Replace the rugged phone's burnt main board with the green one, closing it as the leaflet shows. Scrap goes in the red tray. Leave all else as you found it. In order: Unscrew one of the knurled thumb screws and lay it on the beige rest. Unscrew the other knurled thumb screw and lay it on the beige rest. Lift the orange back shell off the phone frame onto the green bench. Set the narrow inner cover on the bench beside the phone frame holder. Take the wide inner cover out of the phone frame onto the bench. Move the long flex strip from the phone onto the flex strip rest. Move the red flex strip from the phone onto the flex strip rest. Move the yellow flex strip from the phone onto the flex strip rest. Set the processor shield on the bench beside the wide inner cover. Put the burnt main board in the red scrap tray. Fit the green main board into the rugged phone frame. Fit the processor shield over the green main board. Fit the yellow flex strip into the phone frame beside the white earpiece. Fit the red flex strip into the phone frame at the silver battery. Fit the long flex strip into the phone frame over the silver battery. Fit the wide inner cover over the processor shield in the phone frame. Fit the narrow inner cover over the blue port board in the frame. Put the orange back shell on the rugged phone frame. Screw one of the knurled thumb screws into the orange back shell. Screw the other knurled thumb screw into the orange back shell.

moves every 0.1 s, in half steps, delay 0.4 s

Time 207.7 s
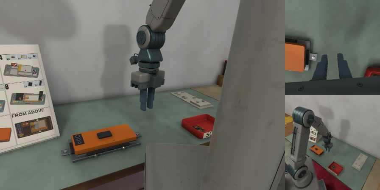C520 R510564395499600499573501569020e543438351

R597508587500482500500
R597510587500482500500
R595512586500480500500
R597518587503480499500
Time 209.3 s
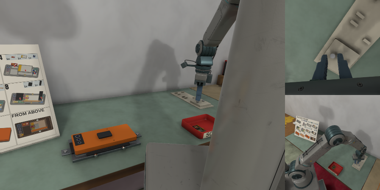C520 R568574448500600500540500592020e572459382

hold
R498502499
hold
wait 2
R500512500
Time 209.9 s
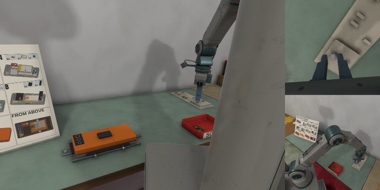C520 R567574447500600500540500592020e572459382

R501520503
R502520501
R500514500
hold
R500504500
hold
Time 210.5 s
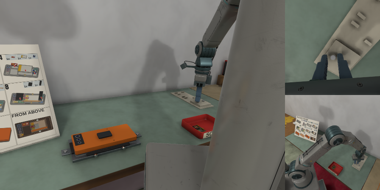C520 R567577448500600500540500592020e572461383

R500502500502500501488
R500502500
R500502500500500500500
hold
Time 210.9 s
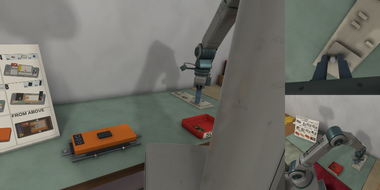C520 R567578448500600500540500592020e572461383

hold
R500502500500500500497
R500502500500500500497
R500502500500500500497
